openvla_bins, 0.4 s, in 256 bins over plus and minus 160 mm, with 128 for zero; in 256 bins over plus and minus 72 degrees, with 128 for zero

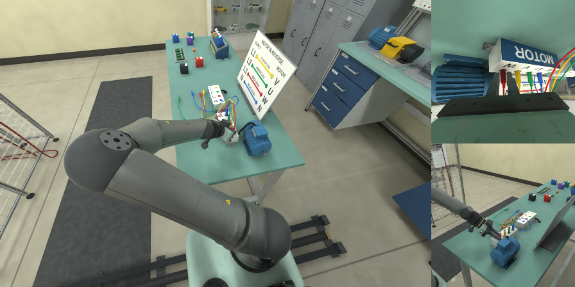R 80 -61 777, 56 -4 83, -68 -59 44, 16. Camera 652, 0 -60 -80

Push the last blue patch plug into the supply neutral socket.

127 128 125 128 128 128 50
